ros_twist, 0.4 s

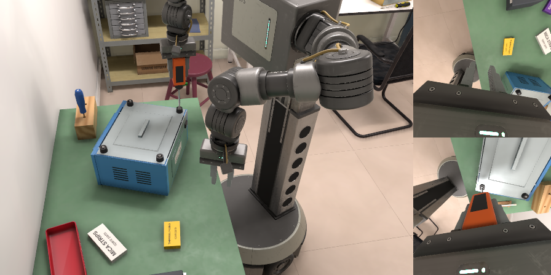R 350 -100 316, 0 0 -100, 95 -31 0, 42. L 469 351 274, 0 0 -100, 73 -69 0, 30. Base. Camera 879 905 1040, -40 -63 -67, -85 53 2

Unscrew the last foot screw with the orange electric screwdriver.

right_twist: {linear: {x: 0.000, y: 0.000, z: 0.022}, angular: {x: 0.00, y: 0.00, z: 0.00}}
right_gripper: {position: 0.032}
left_twist: {linear: {x: 0.002, y: -0.027, z: -0.001}, angular: {x: 0.00, y: 0.00, z: 0.00}}
left_gripper: {position: 0.030}
cmd_vel: {linear: {x: 0.000, y: 0.000}, angular: {z: 0.000}}
